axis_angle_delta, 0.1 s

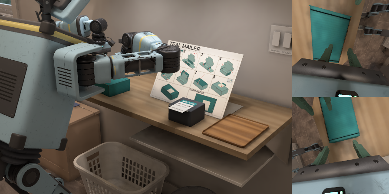R 498 -41 129, 10 47 -88, 98 -22 -1, 77. L 491 90 139, -4 0 -100, -98 21 4, 47. Base. Camera -846 -1227 738, 73 56 -38, 60 -80 -2

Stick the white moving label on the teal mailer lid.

right position: -0.4 -0.1 0.2; rotation: 0.26 -0.96 -0.12 0.2
left position: -0.4 -0.1 0.2; rotation: 0.25 -0.96 -0.13 0.3
base: -3.1 0.1 -4.6
